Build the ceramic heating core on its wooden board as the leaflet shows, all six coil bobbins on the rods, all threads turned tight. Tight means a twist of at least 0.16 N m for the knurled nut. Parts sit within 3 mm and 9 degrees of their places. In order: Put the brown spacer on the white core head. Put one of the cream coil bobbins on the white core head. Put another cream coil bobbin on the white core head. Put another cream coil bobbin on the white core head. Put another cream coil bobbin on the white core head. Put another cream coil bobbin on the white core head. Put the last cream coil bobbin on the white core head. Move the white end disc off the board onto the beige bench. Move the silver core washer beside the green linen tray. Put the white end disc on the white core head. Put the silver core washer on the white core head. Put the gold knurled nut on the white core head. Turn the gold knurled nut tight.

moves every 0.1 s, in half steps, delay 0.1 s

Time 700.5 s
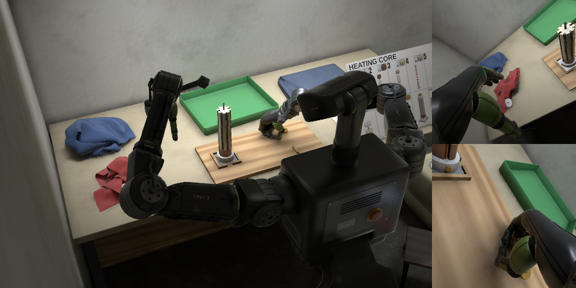C538 R538791627500600500417500555000t517533606i519552608m506543574r490540566l479539560e632732596 L456713544500600500537500407096t515512623i521394624m504394625r487393622l472396602e451694452

Rt500505500
Rt500505500
Rt500504500
Rt500505500
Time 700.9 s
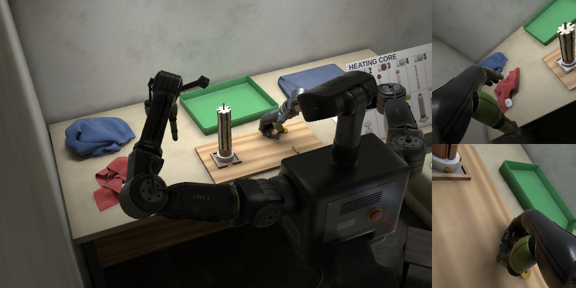C538 R538791627500600500417500555000t517538607i519551608m507543574r490540566l479539560e632732596 L456713544500600500537500407096t515512623i521394624m504394625r487393622l472396602e451694452

Rt500505500
Rt500501499i500498499
R503490500t500499499i500499499m500500499
R503478500t500493500i499507500
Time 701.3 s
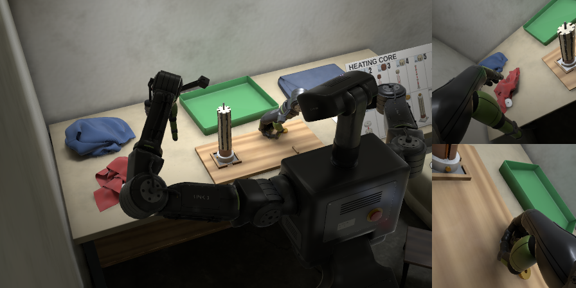C538 R538791627500600500417500555000t517539607i519552608m507543574r490540566l479539560e632731596 L456713544500600500537500407096t515512623i521394624m504394625r487393622l472396602e451694452

R503468500t500487500i498516500m499500500
R504462498t500486501i498517500
R501462498e502476501
R501464498t500495500i499505500
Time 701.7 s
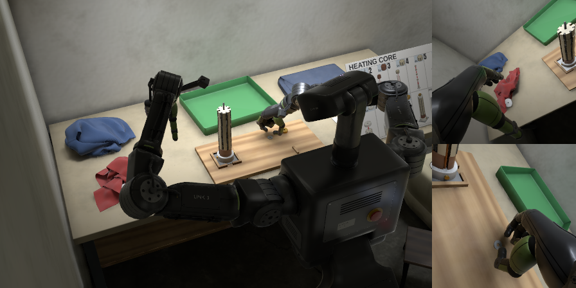C538 R538784627500600500417500555015t517526607i517568608m506543574r490540566l479539560e632728596 L456713543500600500537500407096t515512623i521394624m504394625r487393622l472396602e451694452

R501474498t500498499
R503488500i500501500
hold
hold
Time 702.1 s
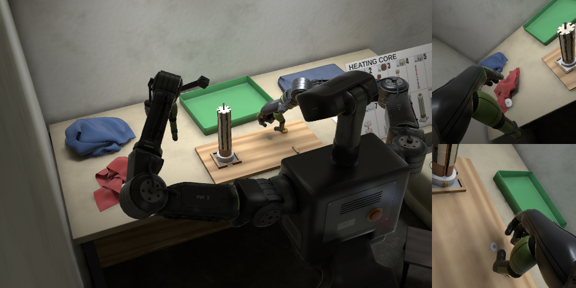C538 R538781627500600500417500555018t517524606i517570608m506543574r490540566l479539560e632726596 L456713544500600500537500407096t515512623i521394624m504394625r487393622l472396602e451694452

hold
R502514497
R502532497
R501540498
R503538500m501500500
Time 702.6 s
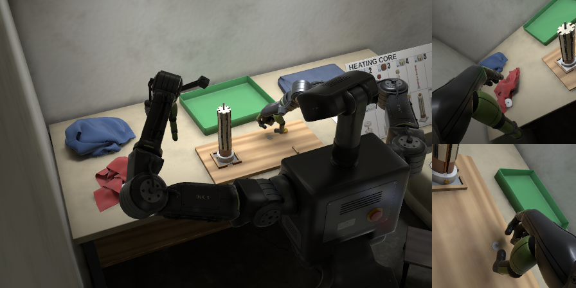C538 R538785627500600500417500555018t517524606i517570608m506543574r490540566l479539560e632729596 L456713543500600500537500407096t515512623i521394624m504394625r487393622l472396602e451694452

R503528500
R503518500
R501508498
hold
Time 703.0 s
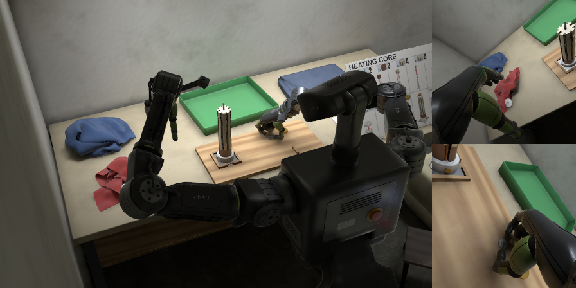C538 R538791627500600500417500555018t517524606i517570608m507543574r490540566l479539560e632732596 L456713544500600500537500407096t515512623i521394624m504394625r487393622l472396602e451694452

hold
hold
Rt500505500i500495500
hold
Ri501495500
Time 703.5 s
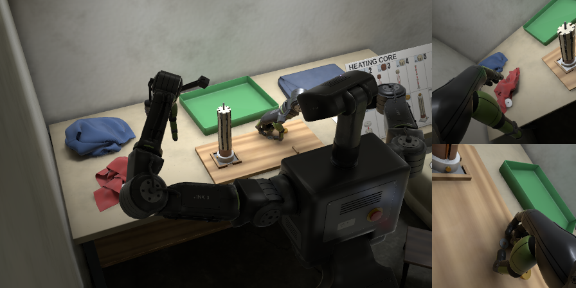C538 R538791627500600500417500555013t517527606i517567608m507543574r490540566l479539560e631732596 L456713544500600500537500407096t515512623i521394624m504394625r487393622l472396602e451694452

Ri501495500
Ri501495500
Rt500497500i500495500
Rt500496500i500495500
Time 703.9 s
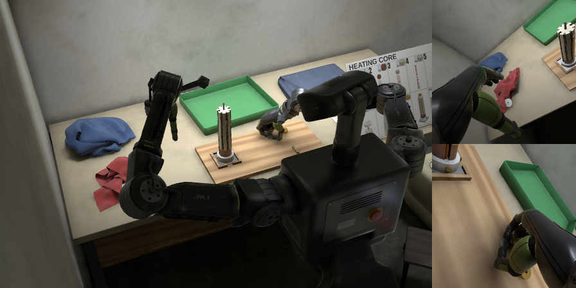C538 R538791627500600500417500555009t517528606i518561608m507543574r490540566l479539560e631732596 L456713544500600500537500407096t515512623i521394624m504394625r487393622l472396602e451694452

Ri500495500
Ri501495500
Ri501495500
Ri501495500
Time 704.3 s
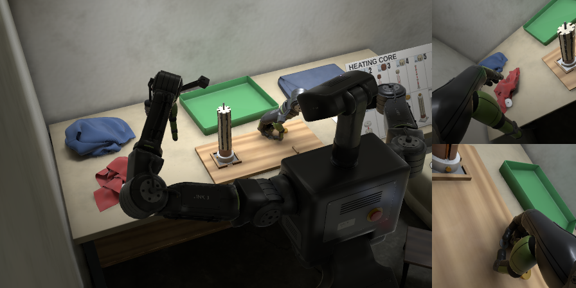C538 R538791627500600500417500555009t517525606i519555608m507543574r490540566l479539560e631732596 L456713544500600500537500407096t515512623i521394624m504394625r487393622l472396602e451694452

Rt500502500i500499499
Rt500505499i500497498m500500498r500500498l500500498
Rt501505500i500498500m499500500r500500501l501500500
Rt500505500r500500501
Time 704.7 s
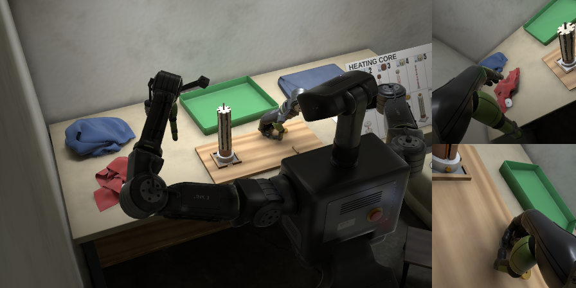C538 R538791627500600500417500555005t517528606i519553607m507543573r490540565l478539559e632732596 L456713544500600500537500407096t515512623i521394624m504394625r487393622l472396602e451694452

Rt500505501l500500501
Rt500505500m500501501
Rt500505500
Rt500505499
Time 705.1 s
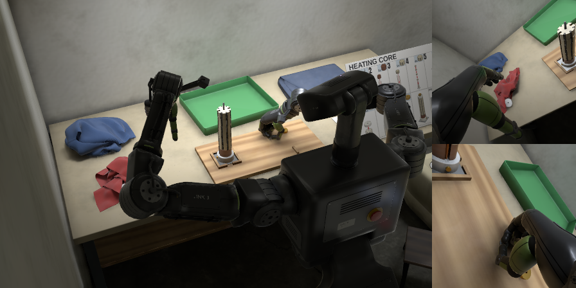C538 R538791627500600500417500555000t517535607i519551608m506543574r490540566l478539560e632732596 L456713544500600500537500407096t515512623i521394624m504394625r487393622l472396602e451694452

Rt500505500
Rt500505500
Rt500504500
Rt500500499i500499499
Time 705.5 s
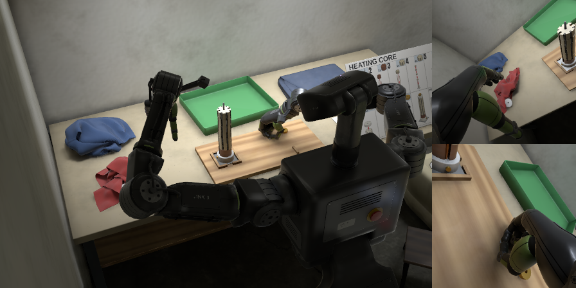C538 R538791627500600500417500555000t517539607i519552608m506544574r490540566l478539560e632732596 L456713544500600500537500407096t515512623i521394624m504394625r487393622l472396602e451694452

R503490500t500498499i500500499
R503478500t500493501i499507500
R504468498t500488501i498516500
R504462498t500487500i498517500
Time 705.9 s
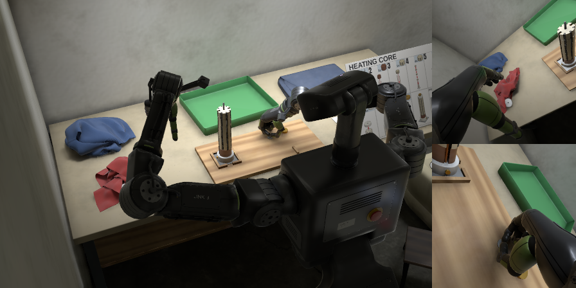C538 R538788627500600500417500555003t517534607i518558608m506544575r490540566l478539560e632730596 L456713544500600500537500407096t515512623i521394624m504394625r487393622l472396602e451694452

R501462498e502476501
R501464498t500495500
R501474498t500498500
R503486500
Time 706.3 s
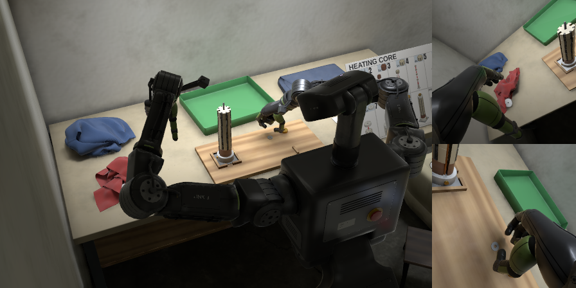C538 R538781627500600500417500555018t517524607i517570608m506544575r490540566l478539560e632726596 L456713543500600500537500407096t515512623i521394624m504394625r487393622l472396602e451694452

hold
hold
hold
R501514498
R504532498
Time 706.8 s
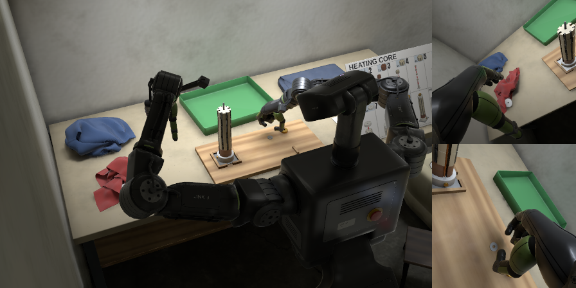C538 R538781627500600500417500555018t517524607i517570608m506544575r490540566l478539560e632727596 L456713544500600500537500407096t515512623i521394624m504394625r487393622l472396602e451694452

R504540498
R504538498
R501528498
R503518500
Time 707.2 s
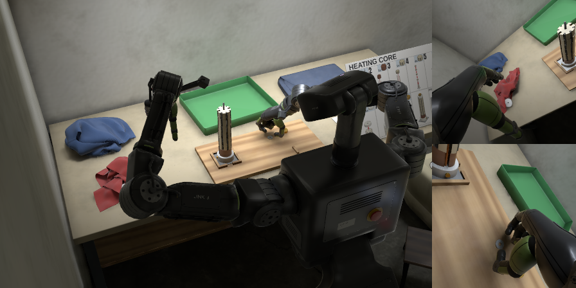C538 R538788627500600500417500555018t517524607i517570608m506544575r490540566l478539560e632730596 L456713544500600500537500407096t515512623i521394624m504394625r487393622l472396602e451694452

R503508500
hold
hold
hold
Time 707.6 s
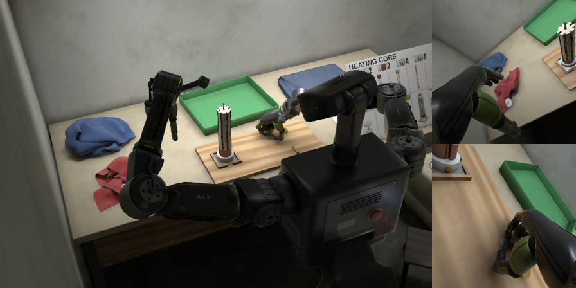C538 R538791627500600500417500555018t517524607i517570608m506544575r490540566l478539560e632732596 L456713544500600500537500407096t515512623i521394624m504394625r487393622l472396602e451694452

Rt500505500i500495500
hold
Ri500495500
Ri501495500
Rt500501500i501495500
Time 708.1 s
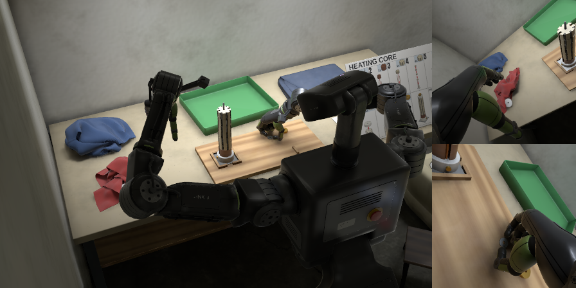C538 R538791627500600500417500555011t517529607i517565608m506544574r490540566l478539560e632732596 L456713544500600500537500407096t515512623i521394624m504394625r487393622l472396602e451694452

Rt500497500i501495500
Rt500496500i501495500
Ri500495500
Ri500495500
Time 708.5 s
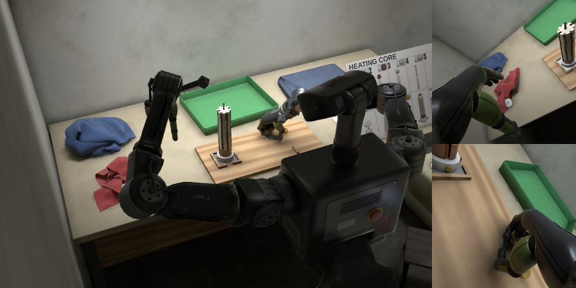C538 R538791627500600500417500555010t517526607i519558608m506544575r490540566l478539560e632732596 L456713544500600500537500407096t515512623i521394624m504394625r487393622l472396602e451694452

Ri500495500
Ri501494500
Rt500502500i500498499
Rt500505499i500497498m500500498r500501498l501500498
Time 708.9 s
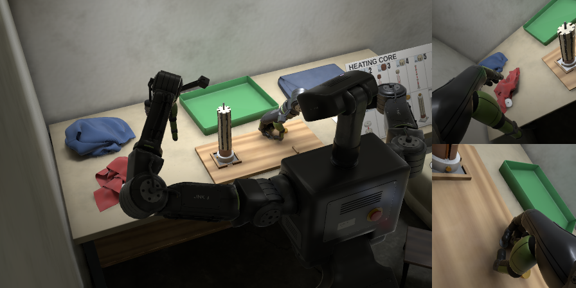C538 R538791627500600500417500555008t517526607i519553608m506544574r490540566l478539560e632732596 L456713544500600500537500407096t515512623i521394624m504394625r487393622l472396602e451694452

Rt500505500i500498500m500499500r500501500l501500500
Rt500505500i500498500m500499500r500500501
Rt500505500m500500501r500500501l500500501
Rt500505500
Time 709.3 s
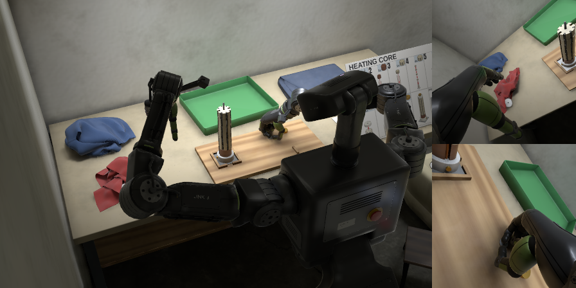C538 R538791627500600500417500555000t517532607i519551608m506543574r490540566l479539559e632732596 L456713544500600500537500407096t515512623i521394624m504394625r487393622l472396602e451694452

Rt500505500
Rt500505500
Rt500505500
Rt500505500
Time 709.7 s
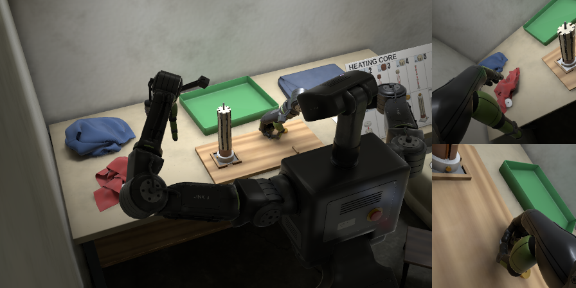C538 R538791627500600500417500555000t517538607i519551608m506543574r490541566l479539560e632732596 L456713544500600500537500407096t515512623i521394624m504394625r487393622l472396602e451694452

Rt500505500
Rt500501499i500498499
R503490500t500499499i500500499
R503478500t500493500i499507500
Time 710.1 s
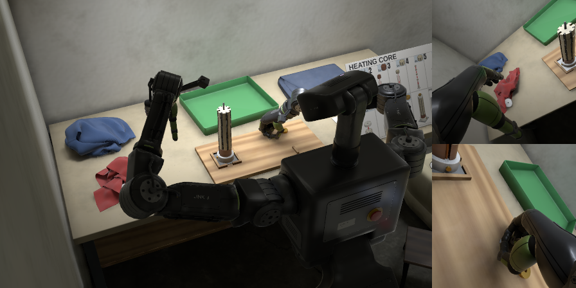C538 R538791627500600500417500555000t517540607i519552608m506543574r490541566l479539560e632732596 L456713544500600500537500407096t515512623i521394624m504394625r487393622l472396602e451694452

R503468500t500487500i498515500
R502462497t500486500i498517500
R501460498e500476503
R501464498
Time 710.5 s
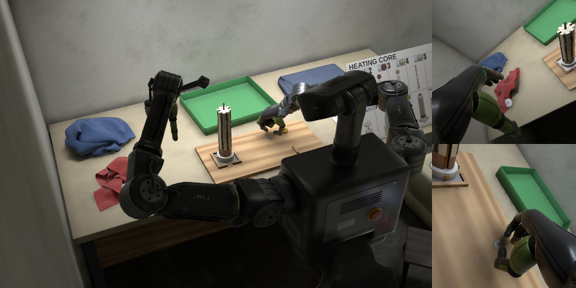C538 R538783627500600500417500555015t517526607i517568608m506544574r490541566l479539560e632728596 L456713543500600500537500407096t515512623i521394624m504394625r487393622l472396602e451694452

R503474500t500498500
hold
hold
hold
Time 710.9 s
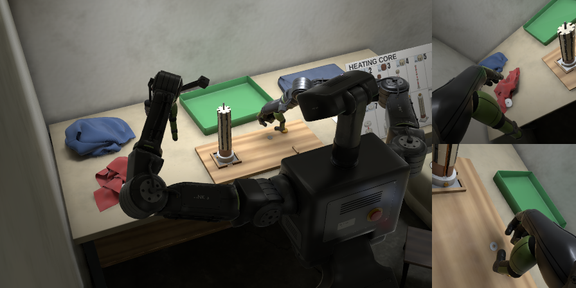C538 R538780627500600500417500555018t517524607i517570608m506544574r490541566l479539560e633726596 L456713544500600500537500407096t515512623i521394624m504394625r487393622l472396602e451694452

R501514498
R500532497
R501542498
R501538498
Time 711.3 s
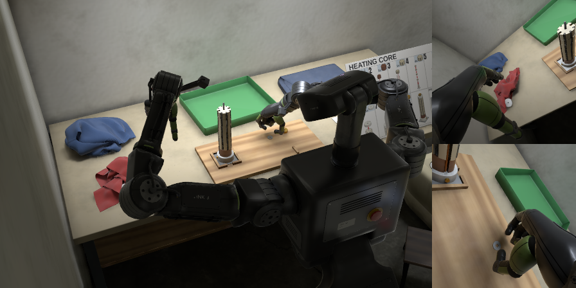C538 R538785627500600500417500555018t517524607i517570608m506544574r490541566l479539560e632728596 L456713543500600500537500407096t515512623i521394624m504394625r487393622l472396602e451694452

R501528498
R503518500
R503508500
R503502500
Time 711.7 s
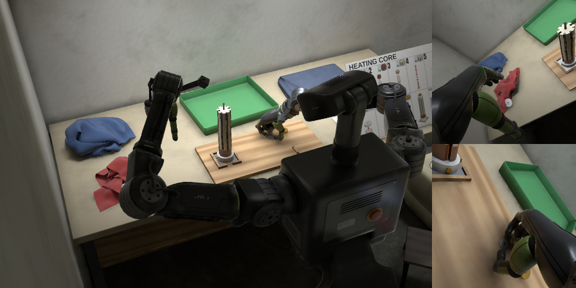C538 R538791627500600500417500555018t517524607i517570608m506544574r490541566l479539560e632732596 L456713543500600500537500407096t515512623i521394624m504394625r487393622l472396602e451694452

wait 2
Rt500505500i500495500
hold
Ri501495500
Ri501495500
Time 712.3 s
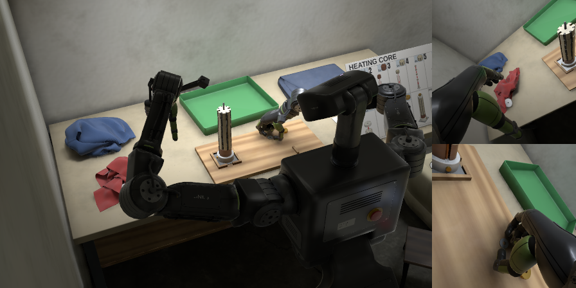C538 R538791627500600500417500555012t517528607i517566608m506543574r490541566l479539560e632732596 L456713544500600500537500407096t515512623i521394624m504394625r487393622l472396602e451694452

Rt500501500i500495500
Rt500497500i500495500
Rt500496500i500495500
Ri501495500
